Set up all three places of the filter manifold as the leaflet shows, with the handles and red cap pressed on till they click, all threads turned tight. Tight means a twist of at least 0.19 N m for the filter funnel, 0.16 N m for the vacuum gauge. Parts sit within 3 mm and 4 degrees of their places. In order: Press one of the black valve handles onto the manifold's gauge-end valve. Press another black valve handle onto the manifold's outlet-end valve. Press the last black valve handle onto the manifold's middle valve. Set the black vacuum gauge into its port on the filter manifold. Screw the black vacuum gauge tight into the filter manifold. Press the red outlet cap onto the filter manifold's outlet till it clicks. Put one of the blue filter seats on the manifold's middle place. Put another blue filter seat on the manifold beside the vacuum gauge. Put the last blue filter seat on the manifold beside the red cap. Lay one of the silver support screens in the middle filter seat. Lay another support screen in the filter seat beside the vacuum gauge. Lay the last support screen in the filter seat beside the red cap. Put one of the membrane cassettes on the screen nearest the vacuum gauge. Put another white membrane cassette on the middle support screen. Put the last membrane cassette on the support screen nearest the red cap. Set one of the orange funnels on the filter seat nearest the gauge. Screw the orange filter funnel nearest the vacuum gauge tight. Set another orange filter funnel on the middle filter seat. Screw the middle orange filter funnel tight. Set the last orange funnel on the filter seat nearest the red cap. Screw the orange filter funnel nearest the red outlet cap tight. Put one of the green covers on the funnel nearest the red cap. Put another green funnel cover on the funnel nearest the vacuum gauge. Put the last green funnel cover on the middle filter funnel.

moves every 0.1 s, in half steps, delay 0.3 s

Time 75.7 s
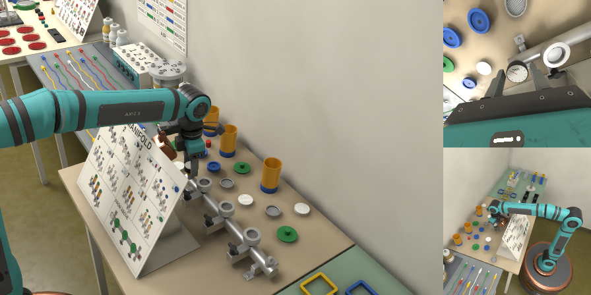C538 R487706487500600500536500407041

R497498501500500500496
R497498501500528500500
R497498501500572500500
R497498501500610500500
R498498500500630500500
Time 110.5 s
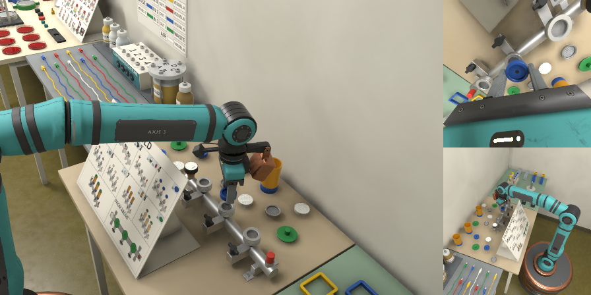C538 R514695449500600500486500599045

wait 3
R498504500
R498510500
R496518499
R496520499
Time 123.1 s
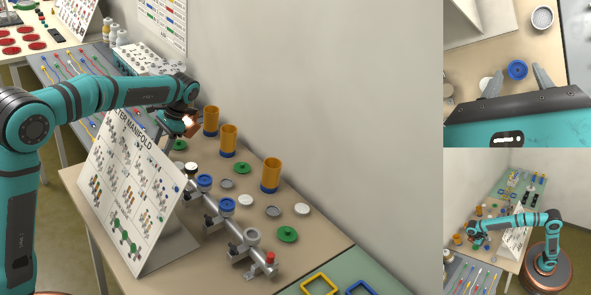C538 R459719525466591478445500584062

hold
hold
hold
R498498499500500500480
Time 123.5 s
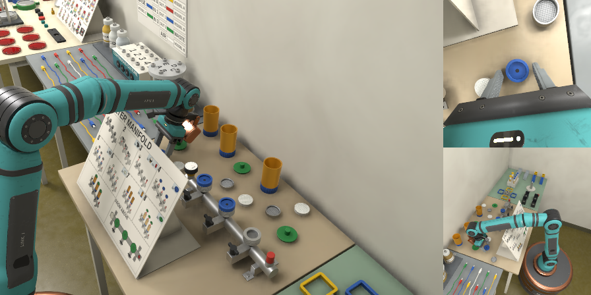C538 R459723525466591478445500584062

hold
hold
hold
hold
R497498498500500500496
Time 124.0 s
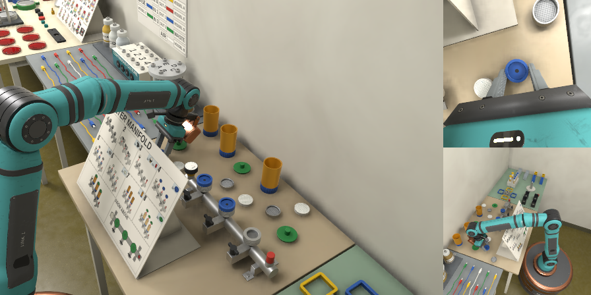C538 R459723525466591478445500584045

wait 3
R499484497
R501468496
R506436487
R514412475
R533398450
R549398425
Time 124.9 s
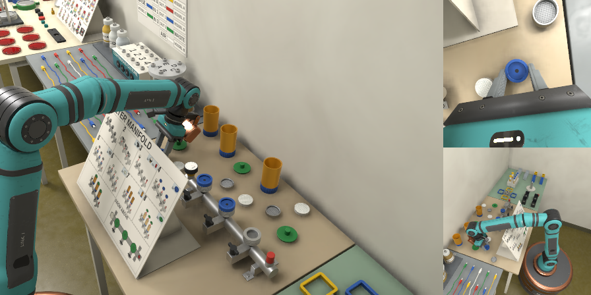C538 R459722525466591477445500584045

R568410399
R579426382
R587444370
R588456364
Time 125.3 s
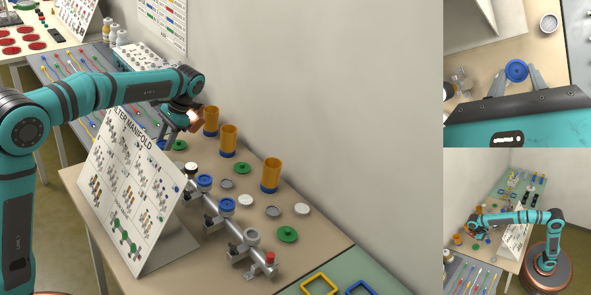C538 R464707518466591478445500584045

R590468361
R593476360
R594482358
R594486358
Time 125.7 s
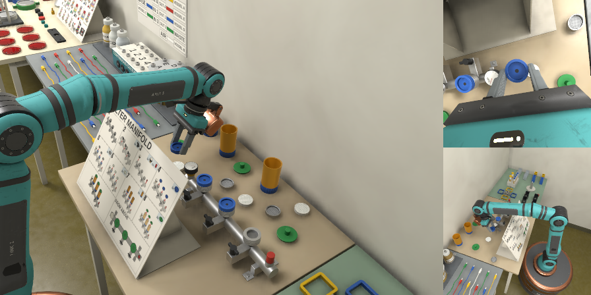C538 R479696498466591478446499584045

R594490358
R593492360
R594492358
R594492358
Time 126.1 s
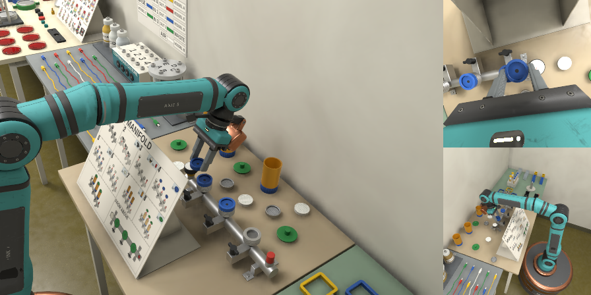C538 R495693474465591478446499584045

R594492358
R592496362
R584506374
R572518392
